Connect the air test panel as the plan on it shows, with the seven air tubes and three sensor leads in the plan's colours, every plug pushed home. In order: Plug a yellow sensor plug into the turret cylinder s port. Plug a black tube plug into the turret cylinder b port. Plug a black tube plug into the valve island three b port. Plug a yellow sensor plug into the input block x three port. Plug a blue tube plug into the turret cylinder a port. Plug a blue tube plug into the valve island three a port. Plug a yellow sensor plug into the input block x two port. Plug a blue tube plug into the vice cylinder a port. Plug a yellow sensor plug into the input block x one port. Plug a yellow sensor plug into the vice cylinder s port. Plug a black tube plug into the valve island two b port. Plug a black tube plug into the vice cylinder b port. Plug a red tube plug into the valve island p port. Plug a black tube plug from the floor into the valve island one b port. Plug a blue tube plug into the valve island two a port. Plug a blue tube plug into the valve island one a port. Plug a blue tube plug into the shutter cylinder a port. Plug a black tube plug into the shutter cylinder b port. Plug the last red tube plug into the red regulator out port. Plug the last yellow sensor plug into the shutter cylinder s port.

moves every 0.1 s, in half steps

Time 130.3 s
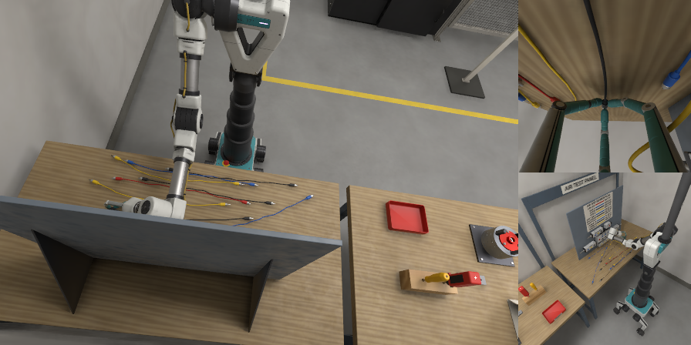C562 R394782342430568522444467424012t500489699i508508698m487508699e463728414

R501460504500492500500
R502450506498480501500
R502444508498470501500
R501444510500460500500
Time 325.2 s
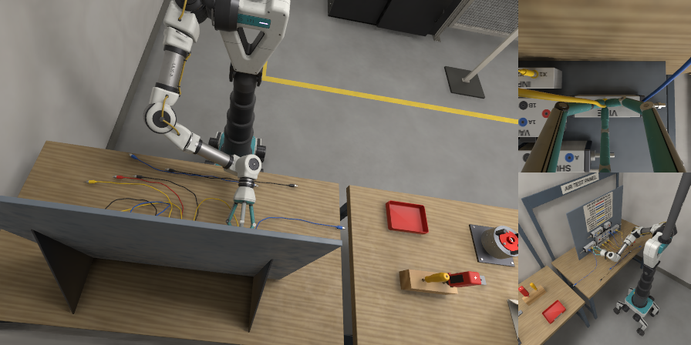C562 R515762307491524403585451480003t500494699i507504697m492505697e442709400

R500494494
R501492487
R499494482
R498496478
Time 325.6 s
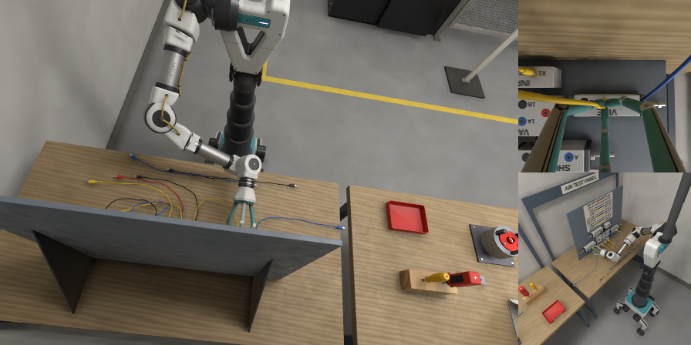C562 R515761307491524403585451480002t500494699i507504697m492505696e442708400

R497498474
R498498471
R497498474
R497498474
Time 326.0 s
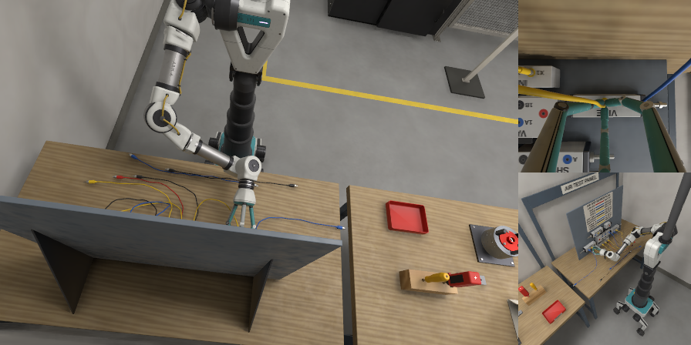C562 R515761305491524403585451480003t500493699i507503696m492504696e442708400

hold
hold
R496498485
R498498492
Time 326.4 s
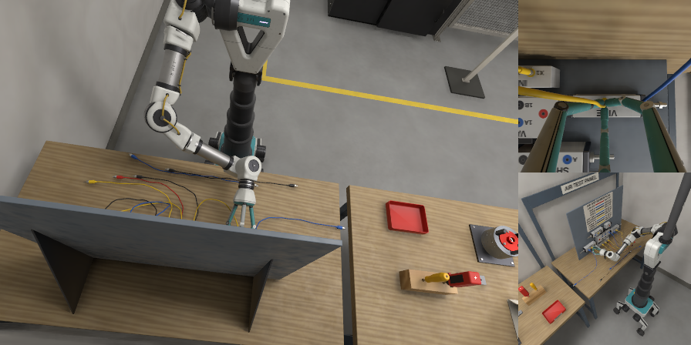C562 R515761305491524403585451480003t500493699i507503696m492504696e442708400

R498498501
R500498506e496496499
R500498506
hold
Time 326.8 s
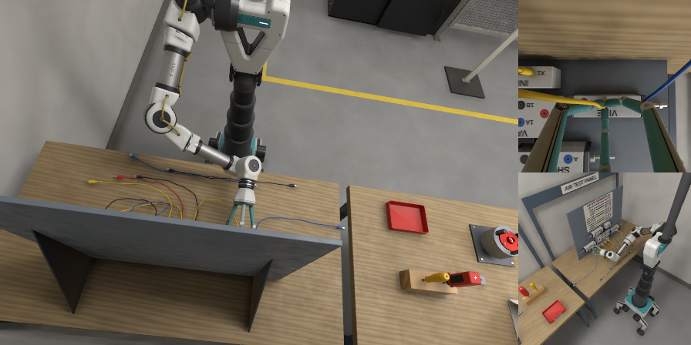C562 R514761306491524403585451480003t500494699i507504696m492505697e442708400

hold
hold
hold
Rt500488500i509505503m493503503
R502496508t500483500i513508504m489505504
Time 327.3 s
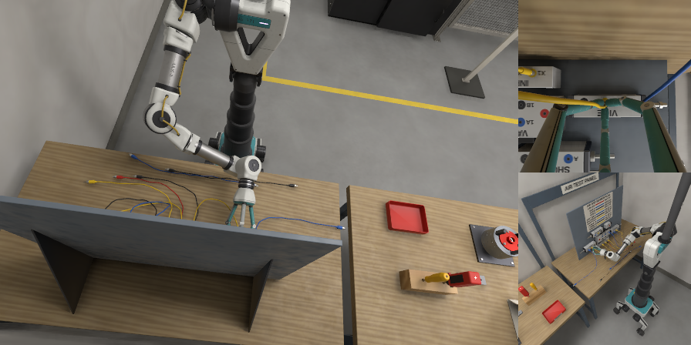C562 R514761306491524403585451480010t500488699i510505698m490506698e442708400

R504494522t500482501i515509504m487506504
R505490540t500496500i505503501m494503501
R509484560502500499500t500503500i499499499m500500499
R510476572504500499500i497498499m503499499e482504509
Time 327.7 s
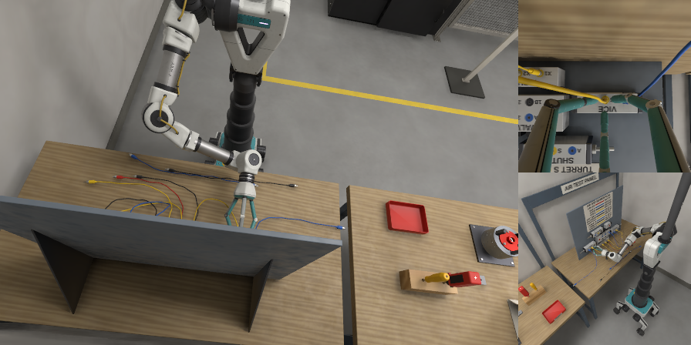C562 R515760313491525404585451480029t500480699i518511700m482510700e440709401

R511464576512500499500e476494503
R508452571522502498500e472482497
R504444557533502499500
R501440548539504497500
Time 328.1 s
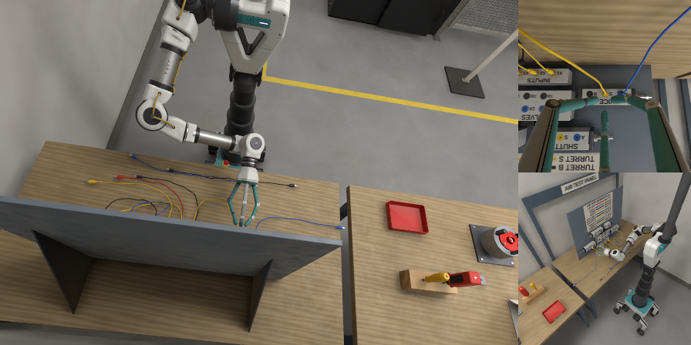C562 R516753325491538408584454472026t500480699i517510699m483510700e436707401

R485446544541510497500
R468454547538518495500
R441472550530528496500e479496506
R422490553520536498500e479508514
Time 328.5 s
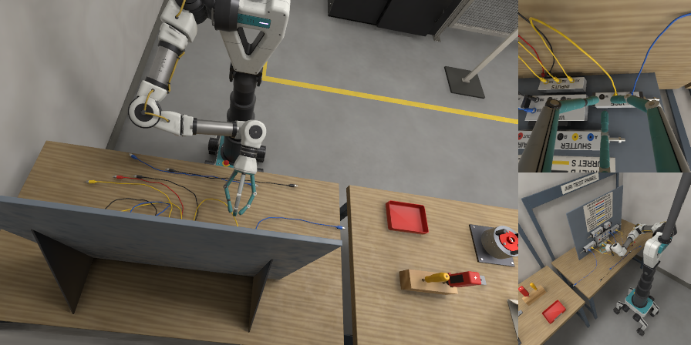C562 R508747333483557420579459454026t500480699i517510699m483510700e431704401

R409502553512542499500e481518522
R407506547506544500500e480524526
R426508538504536501500
R446504528502528501500
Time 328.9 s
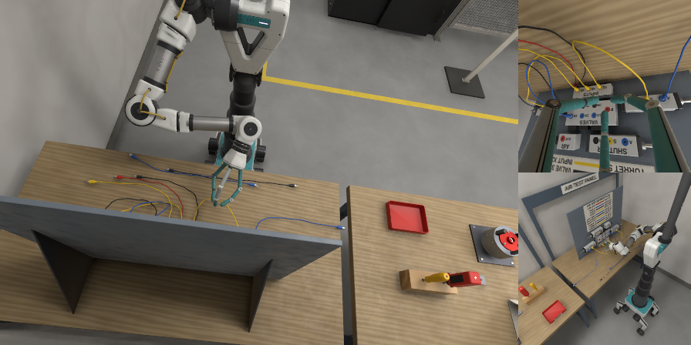C562 R492749341466561428566461436026t500480699i517510699m483510700e428707405

R462504521502520501500
R469502517501516502500
R477502515500514500500e490472486
R473504516502514499500e485404446
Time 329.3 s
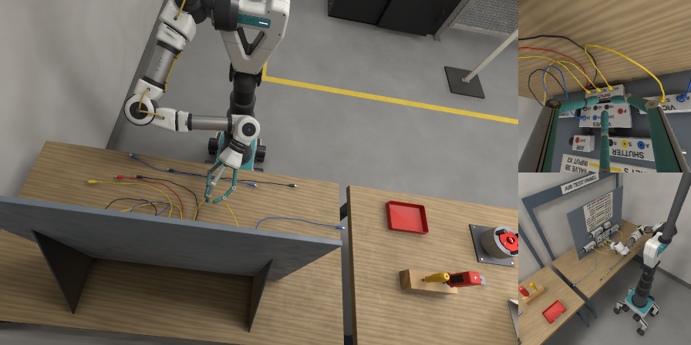C562 R486750345459561432559461429026t500480699i517510699m483510700e427708406

R450504522502524499500e478364429
R420508533504536501500e476356436
R402510544506544498500e472378460
R397510548506546498500e467406480
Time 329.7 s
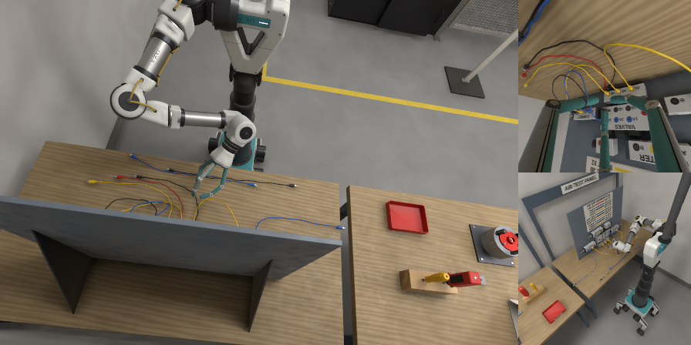C562 R472752351447562442544462419026t500480699i517510699m483510700e423686396

R397510548508546498500e463424494
R397510548508546498500e463430500
R397510546505546496500e461424503
R397510546505548496500e454444515
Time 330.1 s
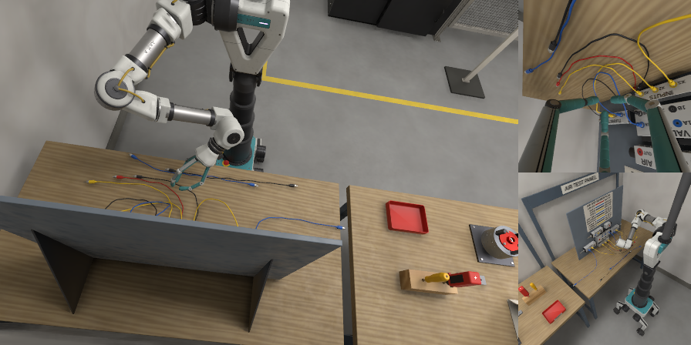C562 R453754360435565460520464409026t500480699i517510699m483510700e417673395

R397514546505546496500e442472531
R393518547505546496500e432496546
R391528548503542497500e430506553
R393538547503538497500e433510557
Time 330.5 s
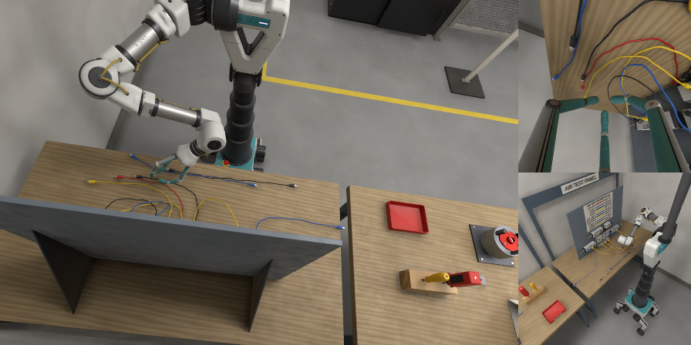C562 R434759369429567480495466406026t500480699i517510699m483510700e407670401

R399552545501532498500e437514557
R404560544501526498500
R418566540502518499500
R433564534500510500500e460532551
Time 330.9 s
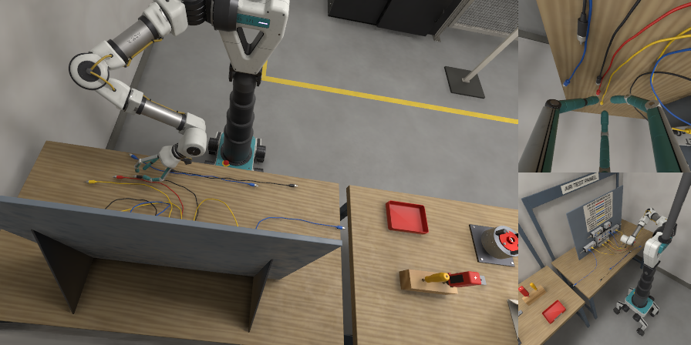C562 R417769377427568492480468407026t500480699i517510699m483510700e397673410

R453552524500504500500
R469536517
R486518510
R495508505
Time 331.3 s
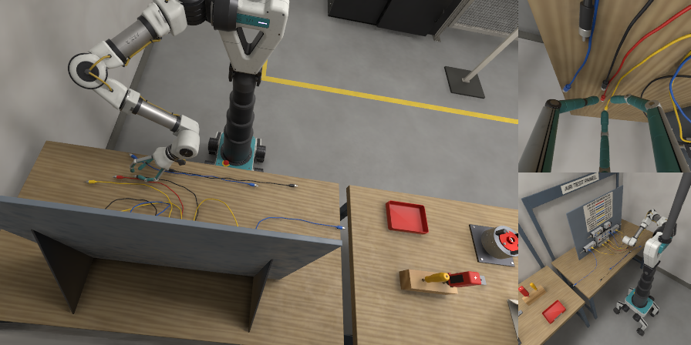C562 R412776379427568492479468408026t500480699i517510699m483510700e394677415

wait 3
R502498501
hold
hold
R499512502t500503500i497498500m503498500
R496528501500498500500t500506498i491495497m509495497
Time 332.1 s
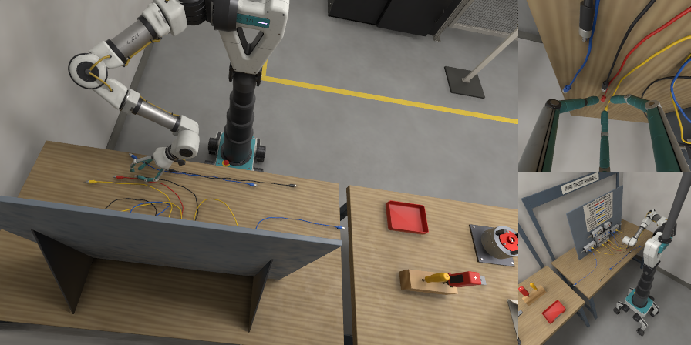C562 R412777379427568492479468408024t500481699i517509699m484509700e394677416

R494542502t500501500i499499500m502499500
R496544501t500504499i495497498m505497498
R500534506t500511497i487493495m513493495
R501520512498500501500t500500501i499500500m501500500
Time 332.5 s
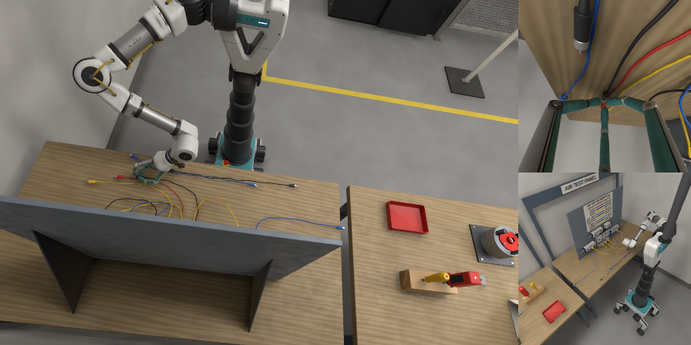C562 R411784380427568492480468407004t500489697i507504696m494504696e395681416

R503508518498502501500i507504503m492504503
R502502522500504500500t500493502i509505504e497498503
R502502522500506500500i511503504
R502506520i511500504
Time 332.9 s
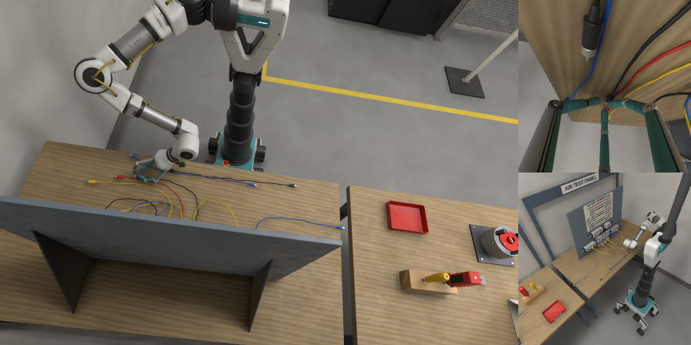C562 R411785382427568492479467408016t500484699i507510697m487507699e395682416

R501510516502504499500i512499503
R499514511i512498503
R500514506i513497504
R499514504i515496504
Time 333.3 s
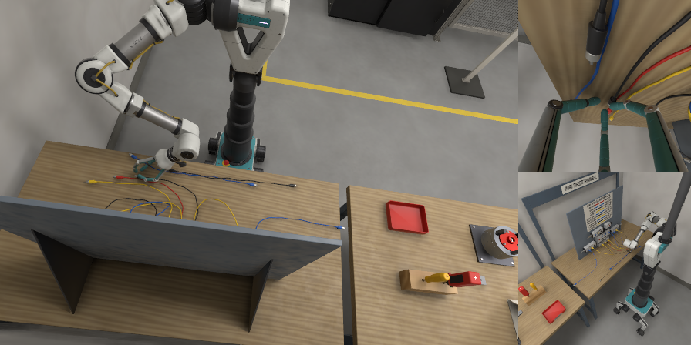C562 R411786383427568493477467409019t500484699i505515697m486508699e396683416

Ri518495505
Ri520494505
Ri523493506
Ri525493506
Ri527492506
Ri528491506
Ri530490507
Ri532490507
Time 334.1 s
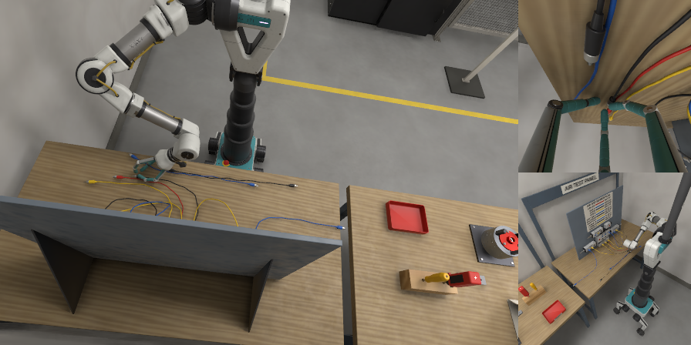C562 R411786383427568493477466409018t500484699i504514697m486508699e396683416

Ri534490507
Ri535489506
R498504507i537489506
R498488507504500499500i538488506
R497482497504498499500i539488505
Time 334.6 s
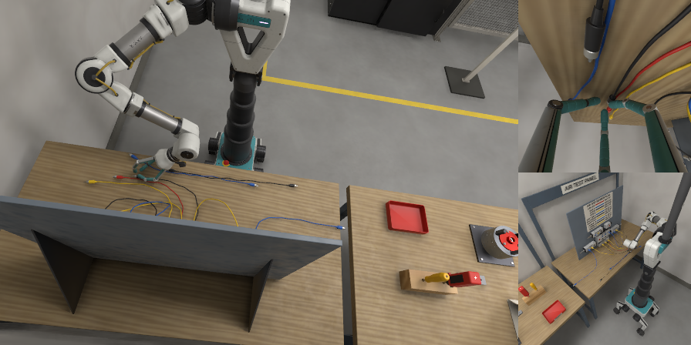C562 R411784383427568493477466409018t500484699i509511699m486508699e395682416

R496488480504494499500i539486504
R501500473504492499500
R502514479502492499500
R505522488i534497503
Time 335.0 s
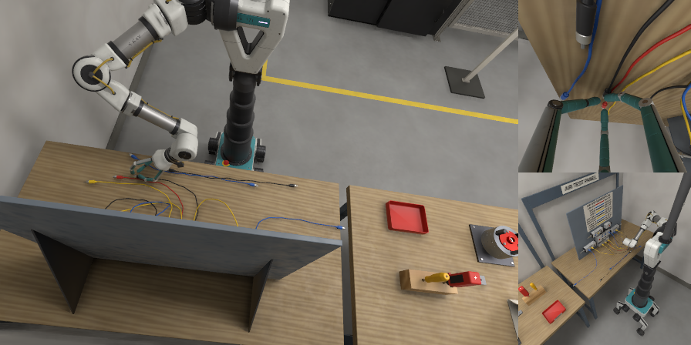C562 R409782380427568492480467408018t500484699i515497699m486508699e395681416

Ri537500504
R504518499i540504505
Ri542506506
Ri543509506
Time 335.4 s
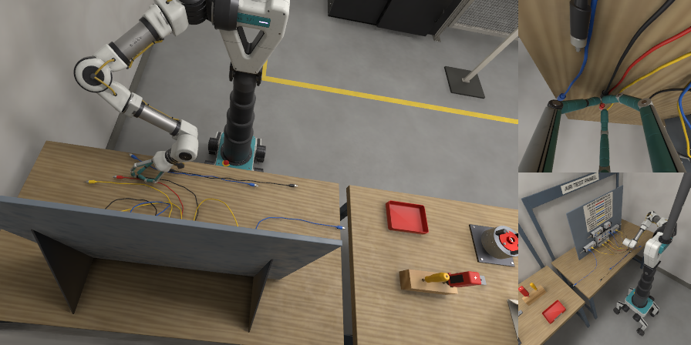C562 R410783379427567491481467408016t500484699i510495696m486508699e395681416

Ri545511507
Ri546513507
Ri546514507
Ri546515507
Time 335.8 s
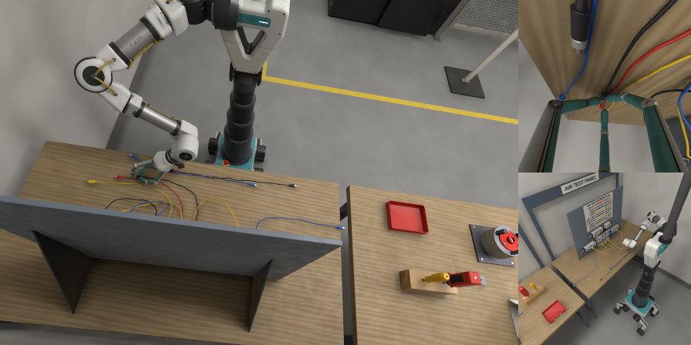C562 R410784379427568491481467407025t500484699i524503700m486508699e396682416

Ri527508503
Ri525508504
Ri523508504
Ri521509504
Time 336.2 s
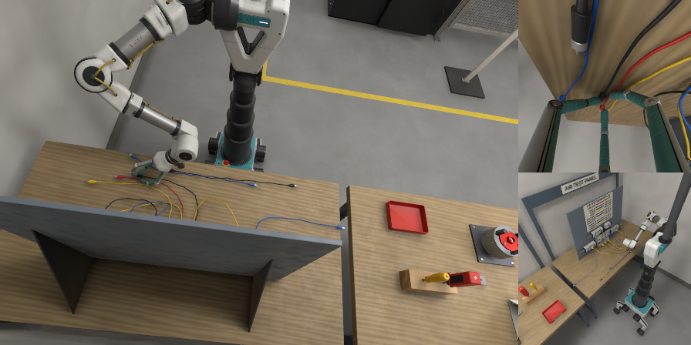C562 R410784379427568490481467408025t500484699i524504700m486508699e395682416

R500504500t500497500i523510504m498502500
R498492501i521511504
R500480500i519511503e492484502
R503474503500506500500i515510502e495480497
